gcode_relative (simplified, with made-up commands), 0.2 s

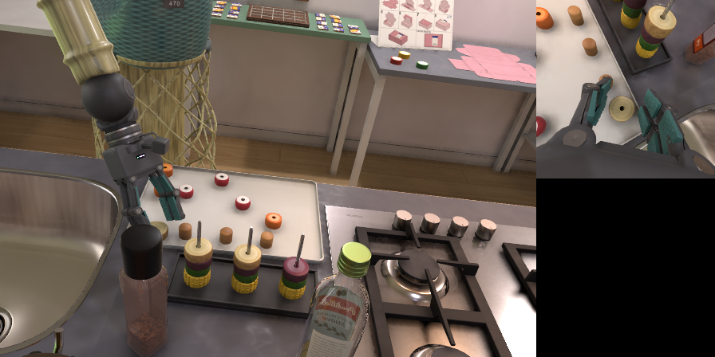R 850 -245 47, 53 20 -83, 35 -94 0, 55. Base. Camera 1476 -419 592, -70 44 -56, 46 88 11

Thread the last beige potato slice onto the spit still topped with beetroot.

G91 G1 X0.0 Y-0.2 Z-7.8 A0.1 B-0.2 C0.0 S55.4
